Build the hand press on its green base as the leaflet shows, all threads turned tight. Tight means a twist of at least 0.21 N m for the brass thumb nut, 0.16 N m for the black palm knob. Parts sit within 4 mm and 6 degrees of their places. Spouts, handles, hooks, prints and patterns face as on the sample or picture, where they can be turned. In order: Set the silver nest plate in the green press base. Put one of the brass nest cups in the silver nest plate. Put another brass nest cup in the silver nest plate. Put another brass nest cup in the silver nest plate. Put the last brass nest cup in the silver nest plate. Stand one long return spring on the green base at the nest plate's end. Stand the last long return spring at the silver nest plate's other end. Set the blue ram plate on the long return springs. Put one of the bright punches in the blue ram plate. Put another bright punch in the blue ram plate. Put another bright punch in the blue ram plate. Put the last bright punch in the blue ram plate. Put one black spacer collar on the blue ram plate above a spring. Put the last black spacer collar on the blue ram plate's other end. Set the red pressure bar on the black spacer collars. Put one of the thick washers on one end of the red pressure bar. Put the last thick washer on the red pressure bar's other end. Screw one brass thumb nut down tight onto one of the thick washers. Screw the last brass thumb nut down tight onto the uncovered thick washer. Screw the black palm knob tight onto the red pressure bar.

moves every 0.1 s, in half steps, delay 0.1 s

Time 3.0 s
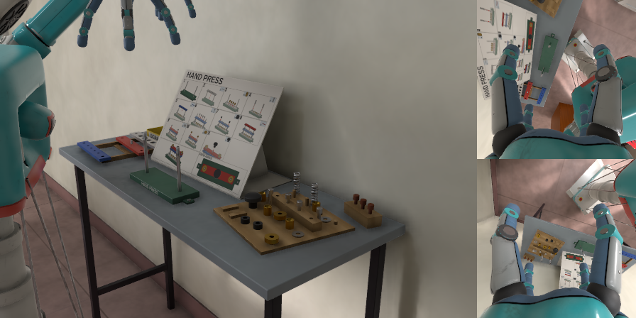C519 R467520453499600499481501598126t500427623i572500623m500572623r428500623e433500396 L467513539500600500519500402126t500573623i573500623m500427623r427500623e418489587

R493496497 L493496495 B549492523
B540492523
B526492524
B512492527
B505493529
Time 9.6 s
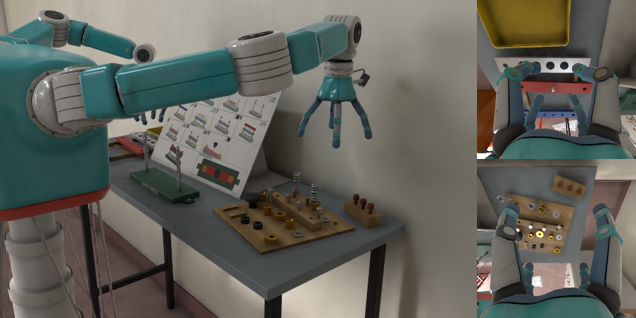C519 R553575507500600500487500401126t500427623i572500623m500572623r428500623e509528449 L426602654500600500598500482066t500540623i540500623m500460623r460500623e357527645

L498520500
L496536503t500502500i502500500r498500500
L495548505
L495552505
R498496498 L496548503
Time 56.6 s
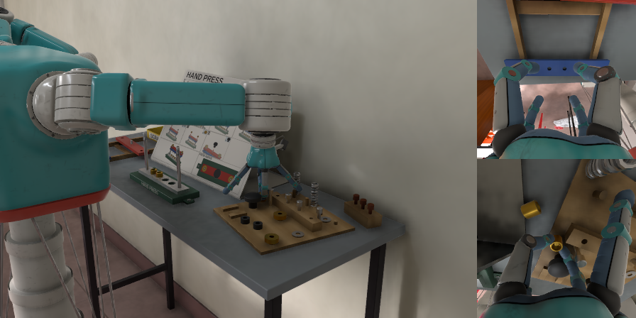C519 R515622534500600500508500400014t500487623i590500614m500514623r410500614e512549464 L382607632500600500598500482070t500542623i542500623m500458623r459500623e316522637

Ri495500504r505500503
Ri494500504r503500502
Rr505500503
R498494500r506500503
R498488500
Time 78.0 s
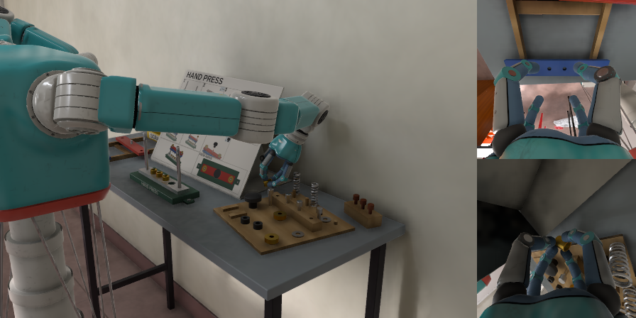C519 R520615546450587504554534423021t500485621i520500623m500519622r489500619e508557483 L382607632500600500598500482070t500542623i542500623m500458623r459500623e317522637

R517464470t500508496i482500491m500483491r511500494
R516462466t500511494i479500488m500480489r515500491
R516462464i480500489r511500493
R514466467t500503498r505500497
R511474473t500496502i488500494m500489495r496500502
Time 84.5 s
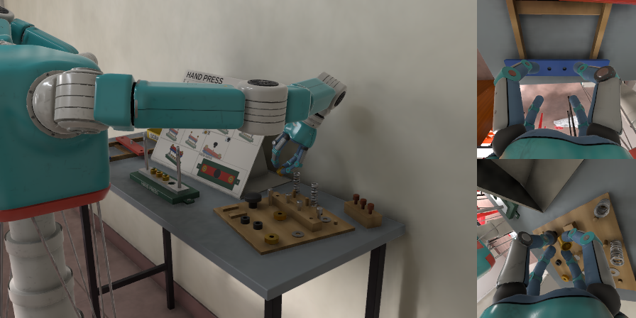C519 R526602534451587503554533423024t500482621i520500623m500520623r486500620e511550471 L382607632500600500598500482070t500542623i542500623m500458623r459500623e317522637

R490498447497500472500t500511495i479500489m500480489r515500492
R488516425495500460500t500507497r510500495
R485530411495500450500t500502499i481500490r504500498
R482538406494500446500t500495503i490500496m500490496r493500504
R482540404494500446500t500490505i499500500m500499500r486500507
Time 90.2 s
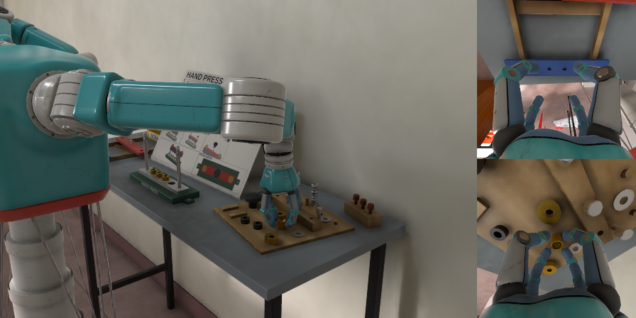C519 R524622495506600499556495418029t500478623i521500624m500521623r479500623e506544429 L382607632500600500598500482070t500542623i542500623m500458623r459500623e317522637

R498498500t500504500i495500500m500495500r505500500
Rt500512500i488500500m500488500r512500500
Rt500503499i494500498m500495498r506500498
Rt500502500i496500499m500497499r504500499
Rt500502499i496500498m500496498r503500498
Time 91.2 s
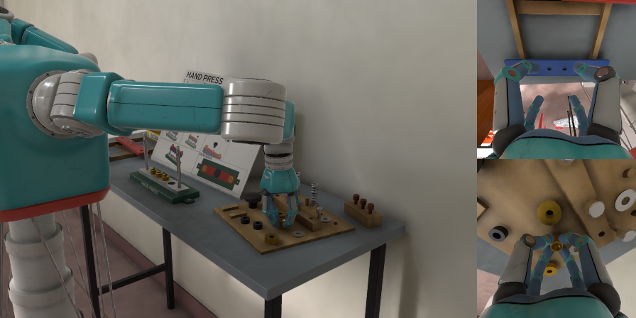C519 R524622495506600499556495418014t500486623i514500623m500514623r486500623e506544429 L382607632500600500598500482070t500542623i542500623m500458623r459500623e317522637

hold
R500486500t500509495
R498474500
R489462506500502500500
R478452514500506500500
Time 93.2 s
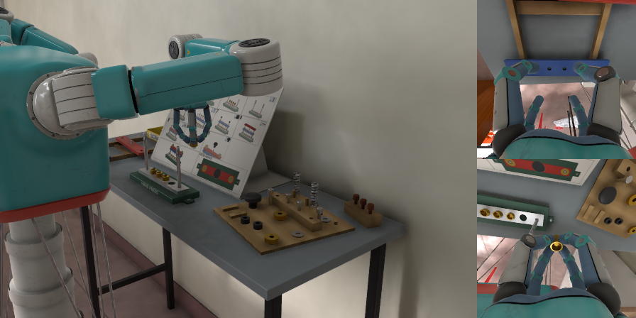C519 R467583544504600495499495400014t500486623i514500623m500514623r486500623e506532487 L382607632500600500598500482070t500542623i542500623m500458623r459500623e316522637

R433500555500522500500
R452534539500516500500
R473564521502508500500
R489580508502504500500
R496582501
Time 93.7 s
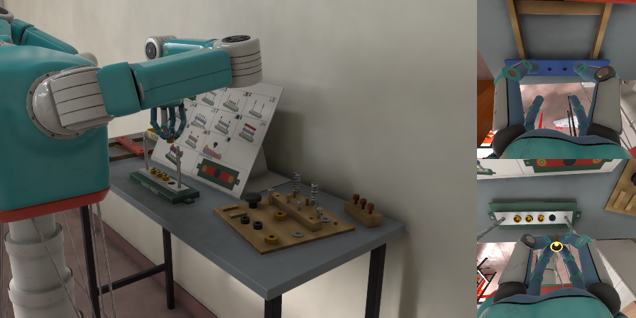C519 R456595553504600495487496401014t500486623i514500623m500514623r486500623e501538501 L382607632500600500598500482070t500542623i542500623m500458623r459500623e316522637

R500576500
R500568498
R500550498
R500528500
R500512500
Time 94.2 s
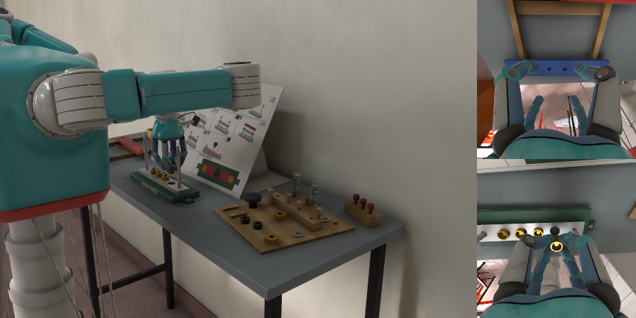C519 R456611553504600495487496401014t500486623i514500623m500514623r486500623e500548501 L382607632500600500598500482070t500542623i542500623m500458623r459500623e316522637

hold
R498496498
hold
hold
hold
R500506500
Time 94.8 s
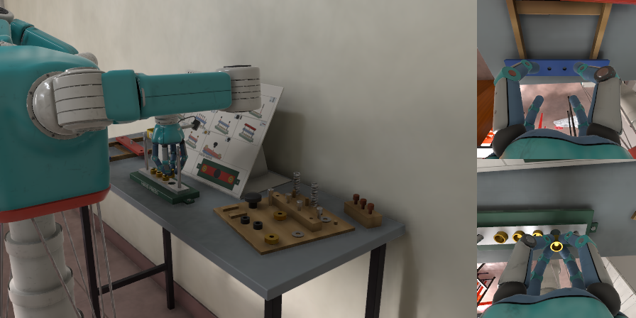C519 R456612553504600495487496401014t500486623i514500623m500514623r486500623e500548501 L382607632500600500598500482070t500542623i542500623m500458623r459500623e316522637

R500512500
R498514500
R498512500
R498510498
R500510498
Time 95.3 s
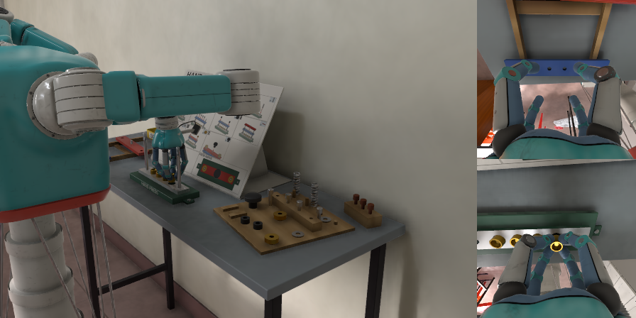C519 R456616554504600495487496401014t500486623i514500623m500514623r486500623e500550502 L382607632500600500598500482070t500542623i542500623m500458623r459500623e316522637

R500510498
R500508500
hold
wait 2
Rt500504498i493500497m500493497r507500497
Rt500499500i499500500m500499500r501500500
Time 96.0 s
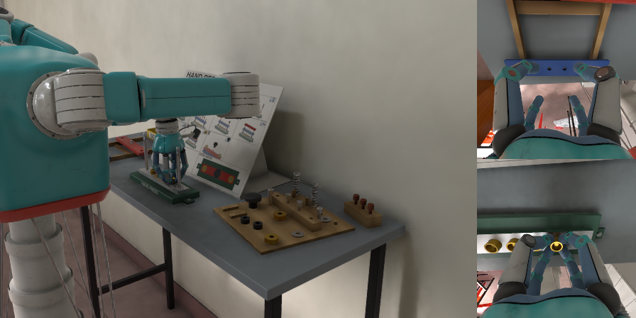C519 R456618554504600495487496401014t500486623i514500623m500514623r486500623e500552502 L382607632500600500598500482070t500542623i542500623m500458623r459500623e316522637

Rt500499500i501500500m500501500r499500500
Rt500498500i503500500m500503500r497500500
Rt500497499i504500499m500504499r496500499
Rt500496499m500504499
Rt500497500i504500500m500503500r497500500
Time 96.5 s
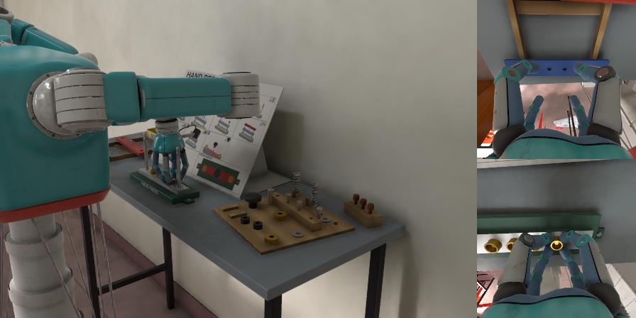C519 R456618554504600495487496401022t500482623i518500623m500518623r482500623e500552502 L382607632500600500598500482070t500542623i542500623m500458623r459500623e316522637

hold
R498492498
R498482498
R500464498
R500444500
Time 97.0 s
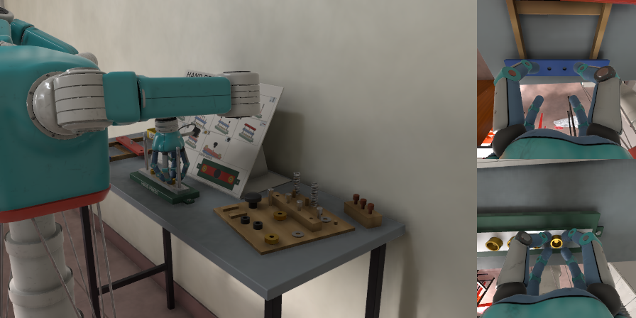C519 R456616553504600495487496401025t500481623i520500623m500519623r481500623e500549501 L382607632500600500598500482070t500542623i542500623m500458623r459500623e316522637

R498426498
R498408498
R507400497500502500500
R525402491500506500500
R552424482500512500500t500499500m500501500r499500500
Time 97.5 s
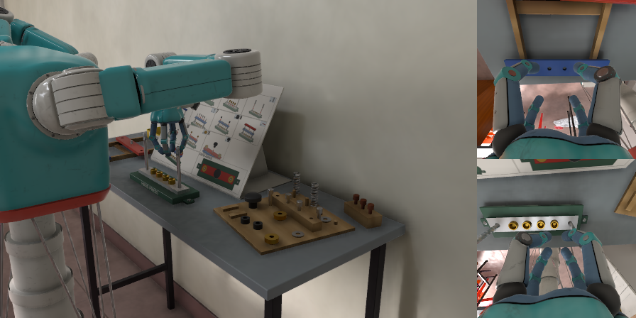C519 R458593553504600496485496401025t500481623i520500623m500519623r481500623e502536498 L382607632500600500598500482070t500542623i542500623m500458623r459500623e316522637

R579462477502520500500
R594492472502524502500r499500500
R598508471502524502500
R598514471502524500500
R598516471502526500500
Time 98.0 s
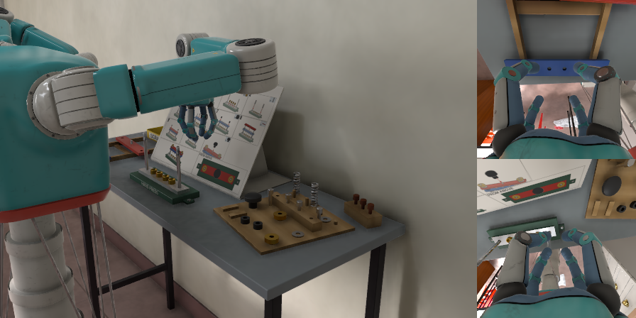C519 R481587546502600497466498406027t500480623i520500623m500520623r480500623e509535480 L382607632500600500598500482070t500542623i542500623m500458623r459500623e316522637

R598516471502524500500e513502441
R598516471502524500500
R598516471502526500500
R598516471502526500500
R598514471502524500500
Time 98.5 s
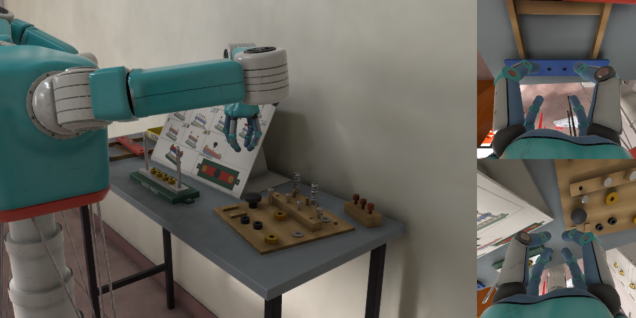C519 R509593538501600498444499417027t500480623i520500623m500520623r480500623e511537466 L382607632500600500598500482070t500542623i542500623m500458623r459500623e316522637

R596514472502524500500
R596516472502524502500
R598516471502524502500
R591518473502522500500
R577520477502520500500
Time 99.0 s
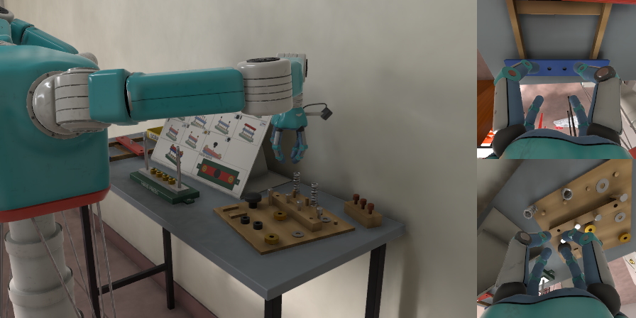C519 R536598530500600499427499432027t500480623i520500623m500520623r480500623e512541462 L382607632500600500598500482070t500542623i542500623m500458623r459500623e316522637

R554522484502514500500
R529520491502508498500
R513512495500504498500
hold
hold
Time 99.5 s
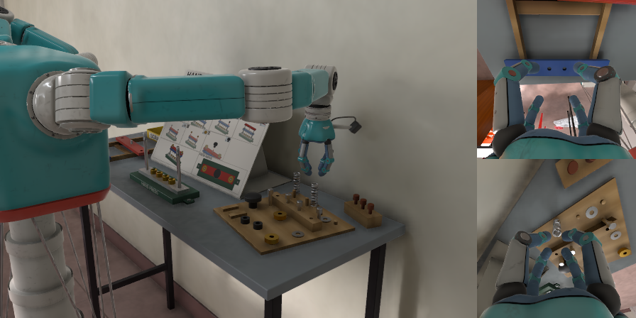C519 R547603527500600500420500439027t500480623i520500623m500520623r480500623e512544463 L382607632500600500598500482070t500542623i542500623m500458623r459500623e316522637

hold
R498498498
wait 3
R498504500
R500512500
R500520498
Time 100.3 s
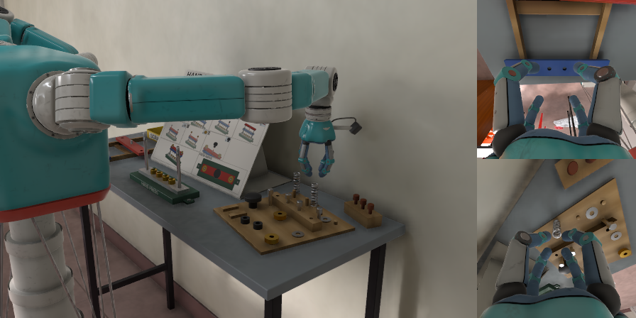C519 R547605527500600500421500439027t500480623i520500623m500520623r480500623e512544463 L382607632500600500598500482070t500542623i542500623m500458623r459500623e316522637

R498526498
R498524498
R500520498
R500516498
R500510500
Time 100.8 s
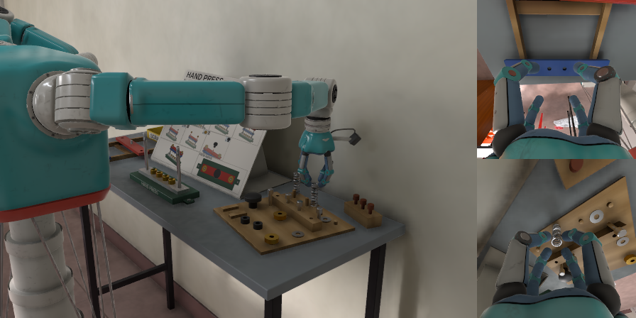C519 R547611526500600500421500439027t500480623i520500623m500520623r480500623e512548463 L382607632500600500598500482070t500542623i542500623m500458623r459500623e316522637

R500504500
hold
hold
Rt500504500i495500500m500496500r505500500
Rt500511500i489500500m500489500r511500500
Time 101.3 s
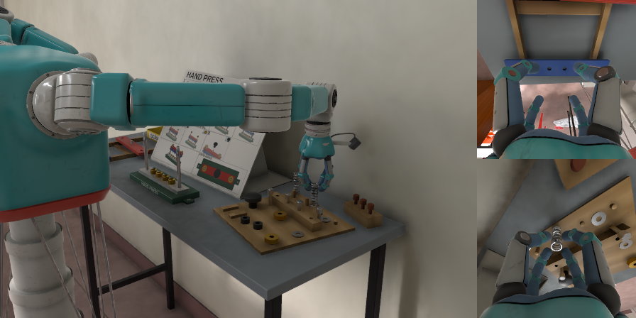C519 R547613526500600500421500439026t500480623i520500624m500520623r480500623e512548464 L382607632500600500598500482070t500542623i542500623m500458623r459500623e316522637

Rt500503499i494500498m500494498r506500498
Rt500502500i496500499m500497499r503500499
Rt500502499i496500498m500496498r504500498
Rt500507498i490500497m500491497r509500497
Rt500510496i486500493m500486494r514500494
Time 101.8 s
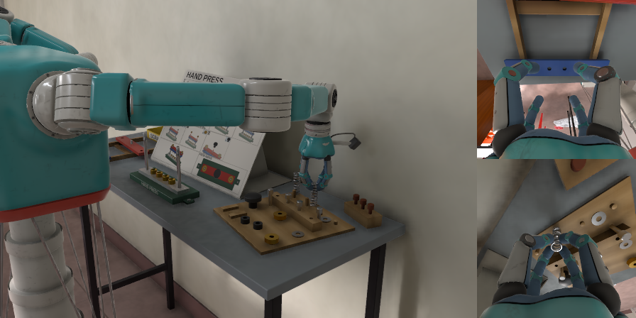C519 R547613526500600500421500439015t500486623i514500623m500514623r486500623e512548464 L382607632500600500598500482070t500542623i542500623m500458623r459500623e316522637

Rt500510495i485500492m500486493r515500493
Rm500486493
hold
hold
R498486498t500508496
R498474498
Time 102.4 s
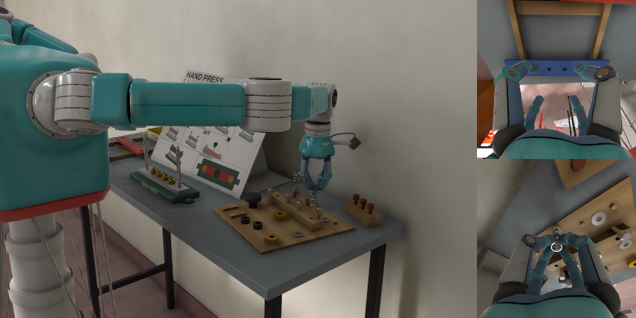C519 R547612526500600500421500439013t500487623i513500623m500513623r487500623e512548463 L382607632500600500598500482070t500542623i542500623m500458623r459500623e316522637

R498462498
R496454501
R487442505500498500500
R474434511500494500500
R449438522500488500500
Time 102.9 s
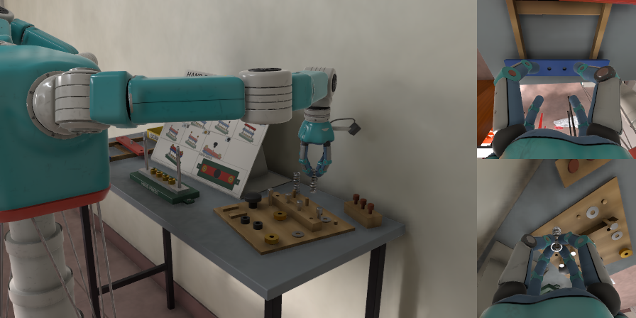C519 R545601527500600500421500438013t500487623i513500623m500513623r487500623e512542463 L382607632500600500598500482070t500542623i542500623m500458623r459500623e316522637

R427446532500486500500
R414460539500484500500
R408472542500482500500
R408476542500480500500
R408476542500482502500
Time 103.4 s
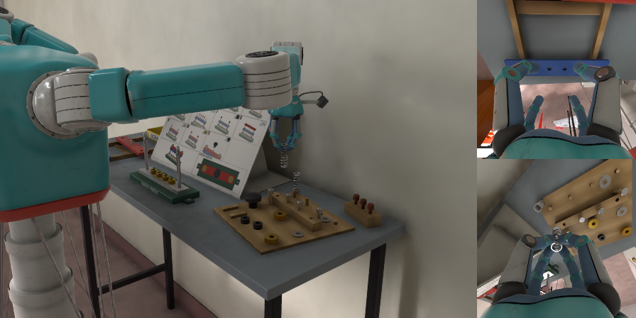C519 R524589538501600500431500427013t500487623i513500623m500513623r487500623e511537467 L382607632500600500598500482070t500542623i542500623m500458623r459500623e316522637

R406476542500482502500
R406476542500482500500e490482547
R408476542500482500500
R408476542500482500500
R408476542500482500500
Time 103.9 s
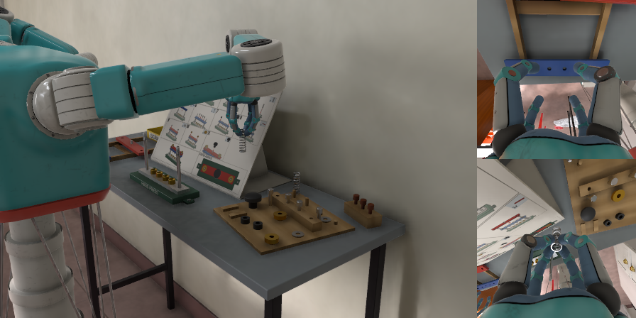C519 R496583551500600500447500415013t500487623i513500623m500513623r487500623e509533480 L382607632500600500598500482070t500542623i542500623m500458623r459500623e316522637

R408474542500482500500
R408474542500480502500
R408476542500480502500
R408476542500482500500
R408476542500482500500
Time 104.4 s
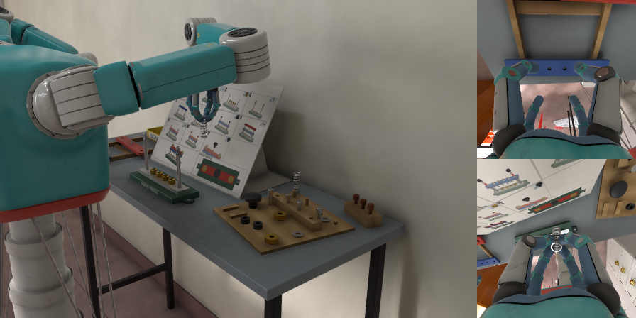C519 R471577563500600500463500407013t500487623i513500623m500513623r487500623e501529498 L382607632500600500598500482070t500542623i542500623m500458623r459500623e316522637

R408476542500482500500i486501493r515501492
R408476542500482500500
R408476542500482500500
R410478539500482500500
R419484536502484500500
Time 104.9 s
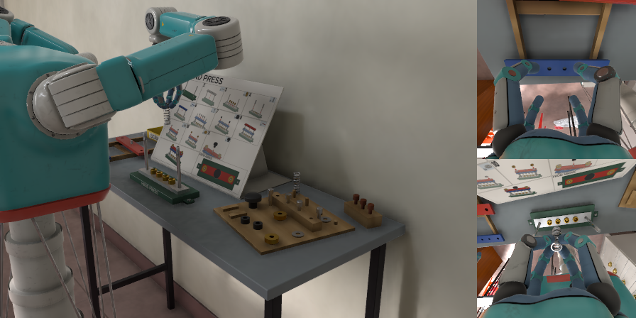C519 R446571576500600499480499402013t500487623i513500623m500513623r487500623e486525516 L382607632500600500598500482070t500542623i542500623m500458623r459500623e316522637

R432492529502486502500
R455502519
R478510510500496500500
R493508503
hold
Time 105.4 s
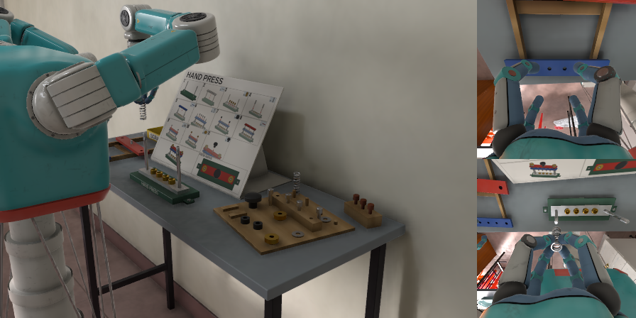C519 R435572581500600500487500401013t500487623i513500623m500513623r487500623e478525523 L382607632500600500598500482070t500542623i542500623m500458623r459500623e316522637

hold
hold
hold
R500508500i486501493m500486492r515501492
R500520500i486501493r515501492
R500528498i486501493r515501492
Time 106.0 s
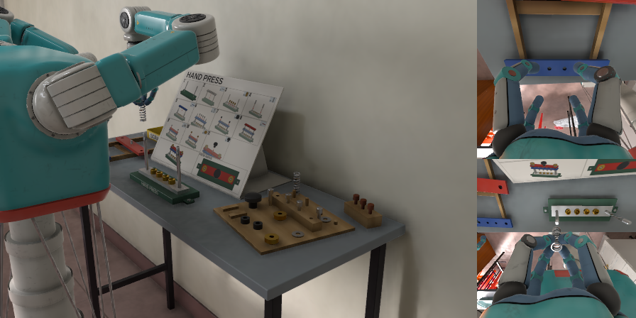C519 R435574581500600500487500401013t500487623i513500623m500513623r487500623e478526523 L382607632500600500598500482070t500542623i542500623m500458623r459500623e316522637

R500530498i486501493r515501492
R500524498i486501493m500486493r515501492
R500516500i486501493r515501492
R500512500i486501493r515501492
R500512498i486501493r515501492
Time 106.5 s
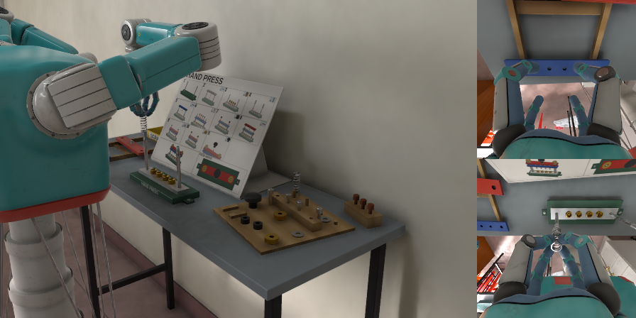C519 R435581581500600500487500401013t500487623i513500623m500513623r487500623e479530523 L382607632500600500598500482070t500542623i542500623m500458623r459500623e316522637

R500524498i486501493r515501492
R500536500i486501493r515501492
R498544500i486501493r515501492
R498548498i486502493r515501492
R498548498i486502493r515502492
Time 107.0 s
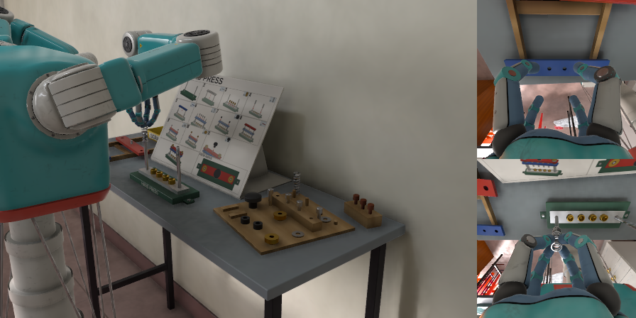C519 R435592581500600500487500401013t500487623i513500623m500513623r487500623e480535523 L382607632500600500598500482070t500542623i542500623m500458623r459500623e316522637

R500548498i486502493r515502492
R500548500i486502493r515502492
R500546500i486502492r515502491
R500538500i486502492r515502491
R500528498i486502492r515502492
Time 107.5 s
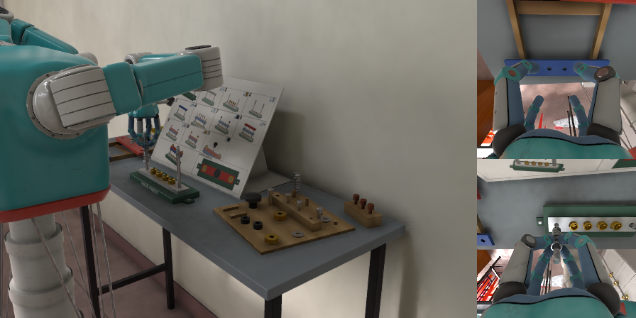C519 R435605581500600500487500401013t500487623i513500623m500513623r487500623e480543524 L382607632500600500598500482070t500542623i542500623m500458623r459500623e316522637

R498516498i486502493r514502492
R498510500i486502493r514502492
R500504500i486502493r514502492
Ri486502492r514502492
R500498498i486502492r514502492
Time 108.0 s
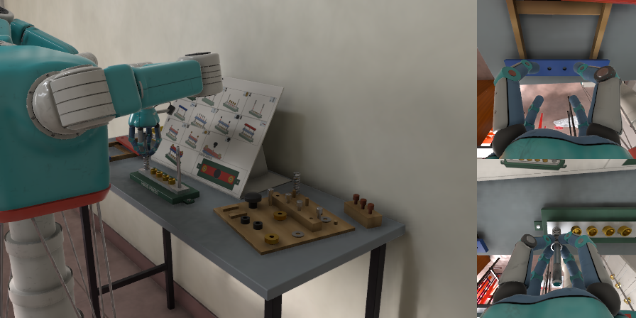C519 R435608581500600500487500401013t500487623i513500623m500513623r487500623e480544524 L382607632500600500598500482070t500542623i542500623m500458623r459500623e316522637

Ri486502492r514502492
Ri486502493r514502492
Ri486502493r514502492
Rt500506497i490501495m500489494r511501494
Rt500502499i496500498m500496498r504500498
Rt500499500i501500500m500501500r499500500
Rt500498500i502500500m500502500r498500500
Rt500497500i503500500m500503500r497500500
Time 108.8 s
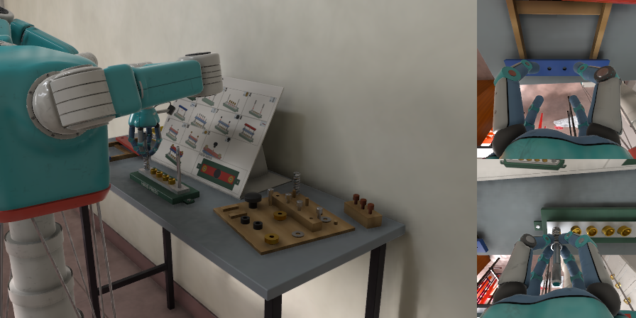C519 R435608581500600500487500401016t500485623i515500623m500515623r485500623e480544524 L382607632500600500598500482070t500542623i542500623m500458623r459500623e316522637

Rt500496500i504500500m500504500r497500500
Rt500497500m500503500r497500500
hold
R498496498t500499500m500501500
R498486498r499500500
R500474500
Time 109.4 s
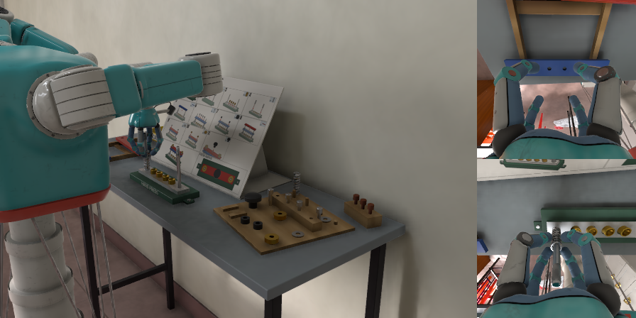C519 R435607581500600500487500401024t500481623i518500623m500518623r482500623e480544524 L382607632500600500598500482070t500542623i542500623m500458623r459500623e316522637

R500456500
R498436498
R498416498
R500402498
R502394498
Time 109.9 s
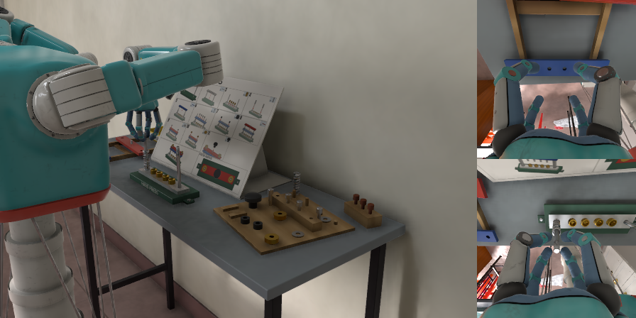C519 R436588581500600500487500401024t500481623i519500623m500519623r481500623e480533523 L382607632500600500598500482070t500542623i542500623m500458623r459500623e316522637

R505396495500502500500
R526406489500508500500
R552420482500516500500t500498500i502500500m500502500r498500500
R576450473500522500500
R592478468500526500500
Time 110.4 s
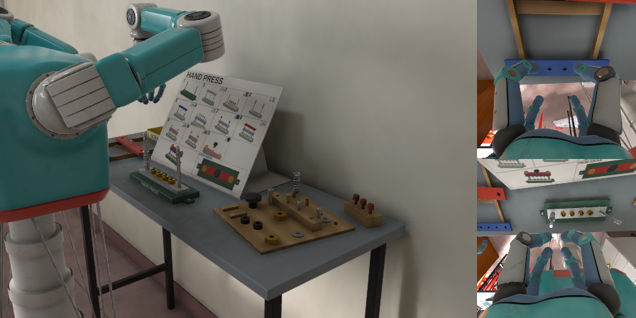C519 R446566577500600501476500403026t500480623i520500623m500520623r480500623e485522516 L382607632500600500598500482070t500542623i542500623m500458623r459500623e316522637

R598496467500530500500
R598500467498530500500
R597502465498528500500
R597500465500528498500
R598500467500528498500
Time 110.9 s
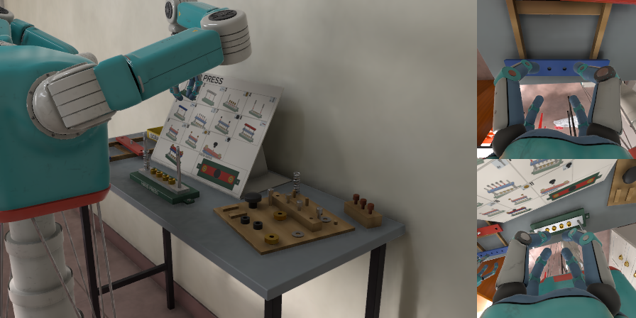C519 R471566568499600500453500412028t500479623i520500624m500520623r479500623e498523500 L382607632500600500598500482070t500542623i542500623m500458623r459500623e316522637

R598500467500530500500
R598502467500530500500
R598500467500528500500
R596500468500528500500
R596500468500528498500
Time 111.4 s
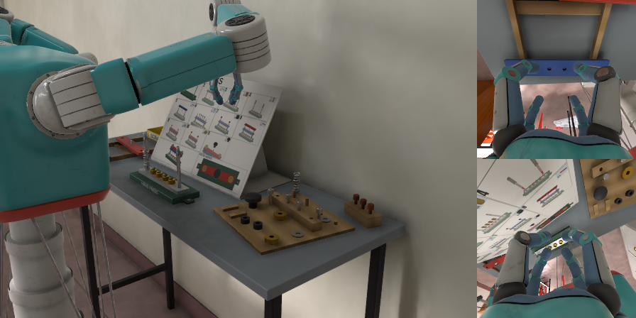C519 R501567558499600500428500431028t500479623i520500624m500520623r479500623e505525487 L382607632500600500598500482070t500542623i542500623m500458623r459500623e316522637

R597500465500528498500
R597500465500528500500
R598500467500530500500
R596504468500528500500
R582518472500524500500
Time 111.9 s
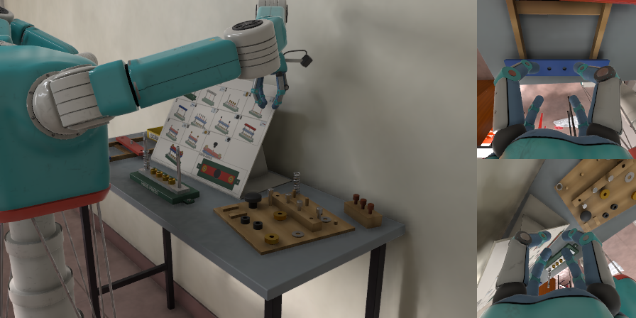C519 R529568549499600500412499453028t500479623i520500624m500520623r479500623e507527480 L382607632500600500598500482070t500542623i542500623m500458623r459500623e316522637

R567538477500520498500
R539560489500512498500
R511576496
R500582500
R498582500
